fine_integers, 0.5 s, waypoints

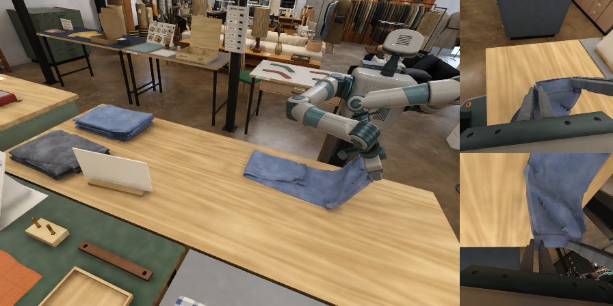R 643 -51 1057, -31 56 -77, -95 -16 27, 11. L 519 -46 1054, 29 54 -79, 96 -19 22, 11. Base. Camera 1450 -450 1617, -77 -20 -61, -31 95 8
64293,-5134,105671,-20350,18869,9487,1082,51895,-4563,105397,-20787,-18303,-8938,1075,0,0,0

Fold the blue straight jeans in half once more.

64319,-5019,105676,-20345,18877,9484,870,51826,-4493,105416,-20828,-18365,-8932,876,13,80,3
